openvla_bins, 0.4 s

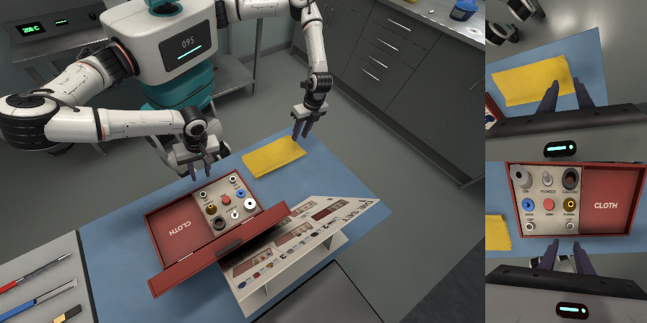R -147 46 771, -8 57 82, -92 27 -28, 38. L 239 -107 935, -6 58 81, 91 -30 28, 38. Base. Camera 783, 2 -55 -83

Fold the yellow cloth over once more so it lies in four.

119 134 119 128 115 111 76 129 133 130 133 120 114 76 128 128 128
